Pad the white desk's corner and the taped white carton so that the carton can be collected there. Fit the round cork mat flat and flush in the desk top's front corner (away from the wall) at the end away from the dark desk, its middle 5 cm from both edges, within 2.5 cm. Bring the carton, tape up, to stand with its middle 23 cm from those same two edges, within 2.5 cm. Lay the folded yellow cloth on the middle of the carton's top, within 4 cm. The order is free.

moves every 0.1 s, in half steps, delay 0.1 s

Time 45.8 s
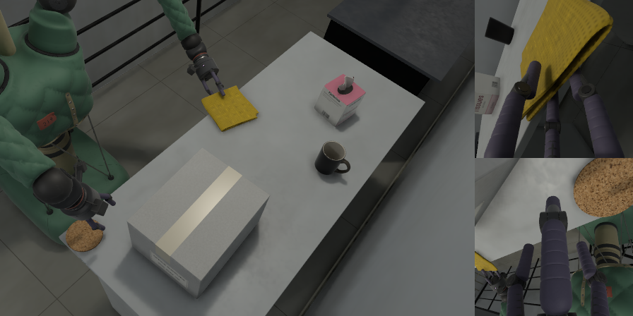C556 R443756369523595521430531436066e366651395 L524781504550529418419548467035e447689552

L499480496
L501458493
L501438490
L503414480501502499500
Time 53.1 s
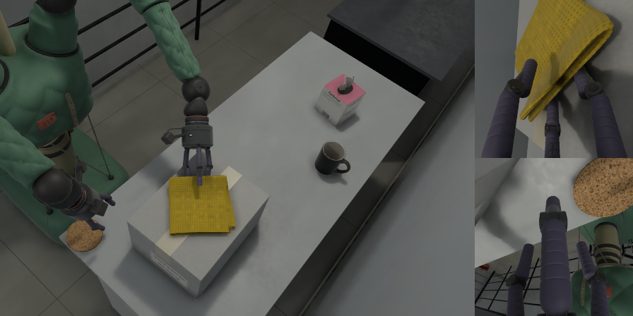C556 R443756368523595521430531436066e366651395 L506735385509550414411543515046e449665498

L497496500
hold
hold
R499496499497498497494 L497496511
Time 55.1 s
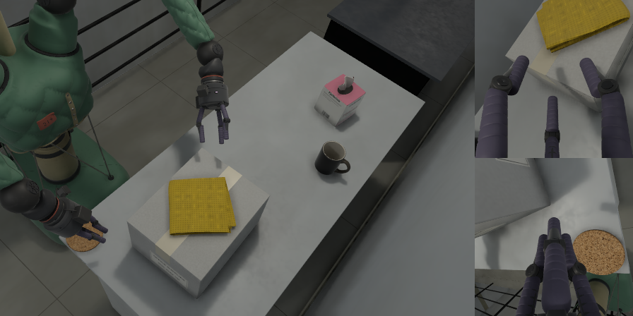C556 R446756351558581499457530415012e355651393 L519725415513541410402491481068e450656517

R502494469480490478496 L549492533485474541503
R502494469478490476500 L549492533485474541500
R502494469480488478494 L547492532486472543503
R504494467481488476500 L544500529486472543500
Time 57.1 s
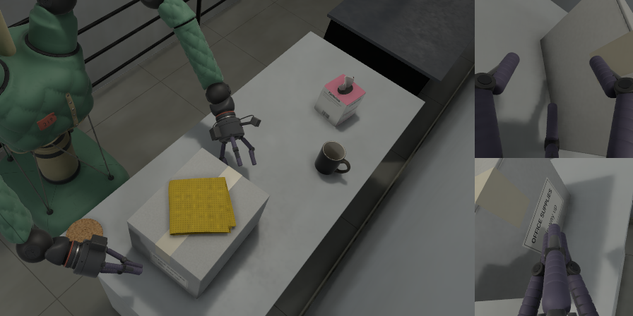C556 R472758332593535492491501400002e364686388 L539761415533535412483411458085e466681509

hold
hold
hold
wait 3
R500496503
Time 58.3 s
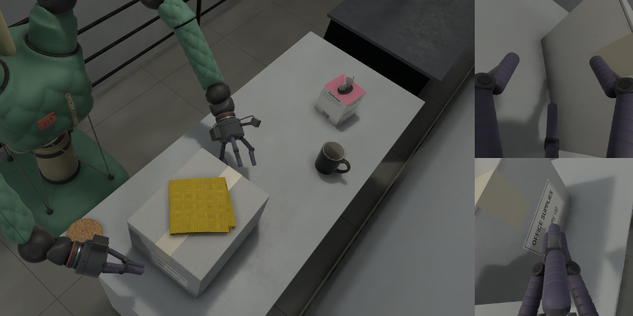C556 R474758332593535492491501400002e365687389 L538761414533535413484411458085e466682508

R557498522 L496496438
R553496523 L494494441
R541496526 L488496452e490522468
R526494522 L485496469e491516477
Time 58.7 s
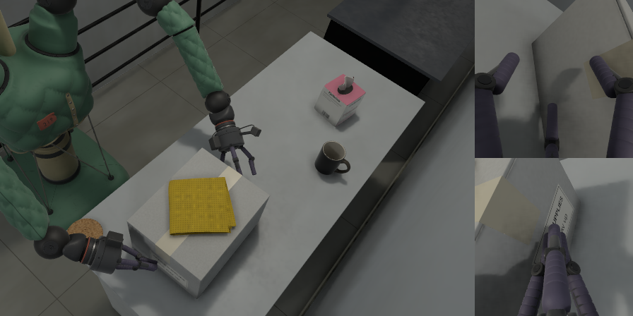C556 R482758335593536492491501400002e370689390 L538761405533536413484411458085e465684502

R516494518 L486496480
R509492514 L487492487
R504488515 L486488489
R497480517 L481480488
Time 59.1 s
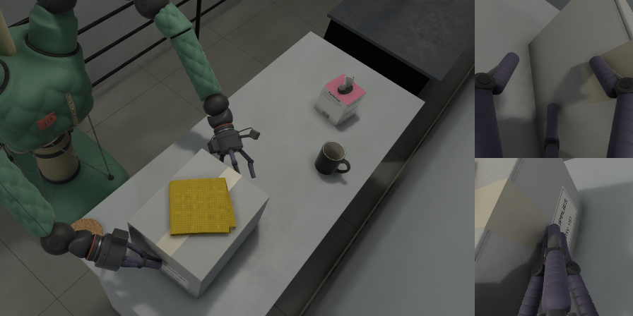C556 R483757336593536490490500401002e371688391 L537761403534536413484411457086e464684502

R488474519 L474474489
R469476517501500499500 L460472486497504500500
R452482518 L445478485497506500500
R437492519501502499500 L429488484
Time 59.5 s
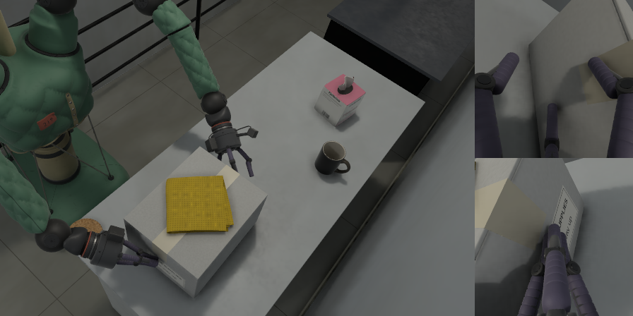C556 R479754336593536489489500401002e367684392 L534758403534536413484411457085e462681502

R431498519501502499500e458474506 L422494483497506500500
R437506519501502499500 L429504484499506501500
R449514518501502499500 L443510484
R469518517 L460514486
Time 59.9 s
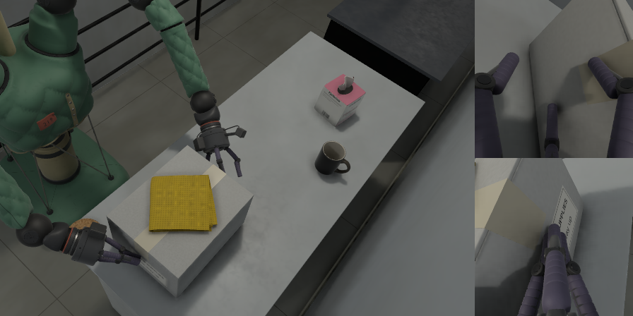C556 R468755337592536486485500401002e360680394 L525759402532536412483411457086e459679503

R486518517 L473514488497504500500
R497514517 L481510490
R503510517
hold
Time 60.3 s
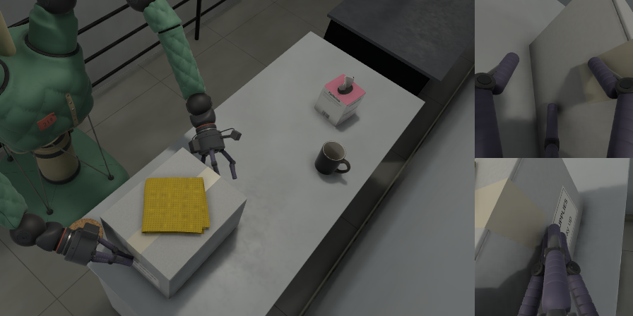C556 R465757337592536485484500401002e359681394 L523761401531536412482411457085e458680502

L489502492
R507500515
hold
hold
R502500510501496499510 L491500494500502500516
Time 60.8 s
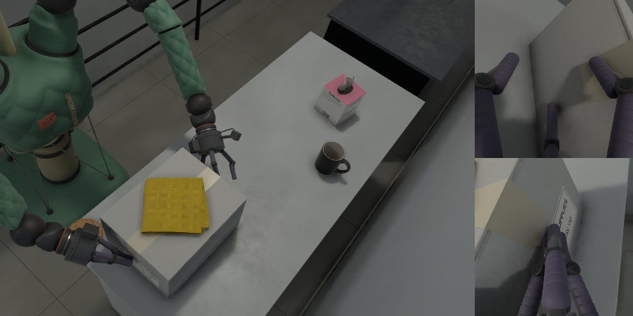C556 R465758337592536486485500401002e359681394 L523761401531536412482411458086e458680502

R496498501501496499508 L497500500
R477494483 L506498511
R454488464501498499532 L516496527
R426474447 L526488545
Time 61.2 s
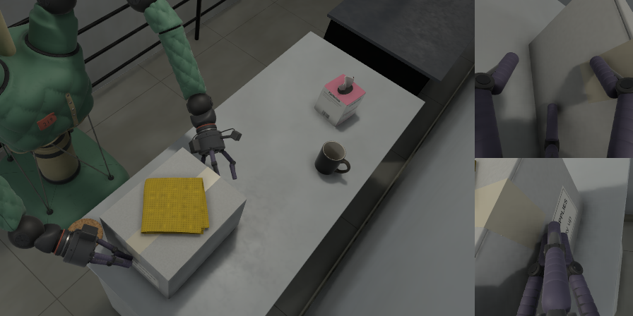C556 R463757335593535487486501401010e358682392 L523761402530536412482411458098e459680503

R407462440500500500540 L531478560
R400454448500500500540 L525468572
R402452457500500500540 L518460579
R412454470500498500540 L512452582
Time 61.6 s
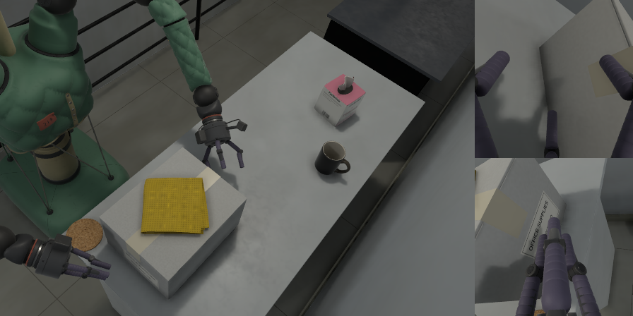C556 R449752327593535487486501401034e349677390 L528757412530536412482411458102e460676509

R422458477500498500540 L505452581
R440468484500500500540 L502458566
R457474489500500500540 L502470549
R474484495500500500540 L500480528
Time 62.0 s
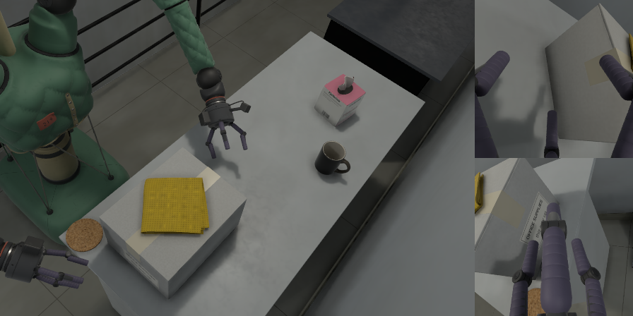C556 R438746323593535487486501401063e343673390 L529751423530536412482411458102e459670517

R489490497500500500539
hold
hold
R499496501
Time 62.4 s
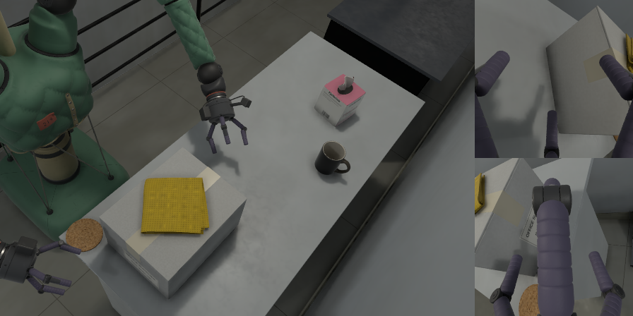C556 R437746323593535487486501401102e342672390 L529750425530536412482411458102e459669518

hold
hold
hold
hold
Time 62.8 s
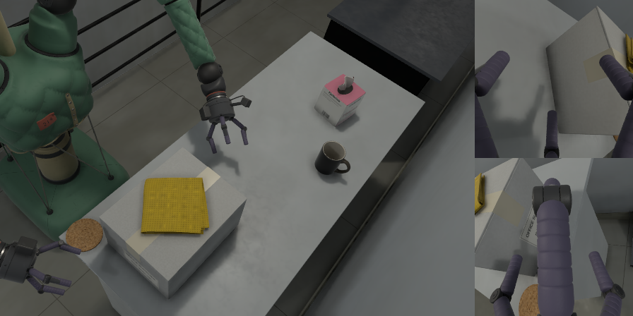C556 R437746323593535487486501401102e342672390 L529750425530536412482411458102e459669518

hold
hold
hold
hold
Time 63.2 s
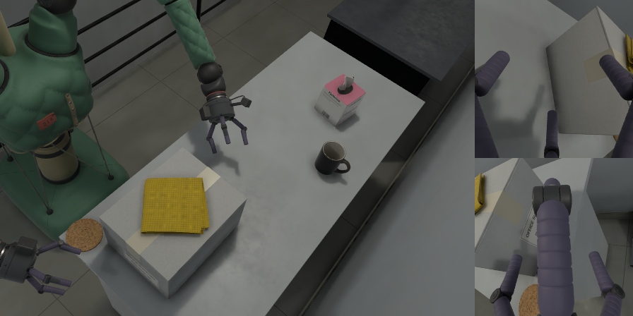C556 R437746323593535487486501401102e342672390 L529750425530536412482411458102e459669518

done
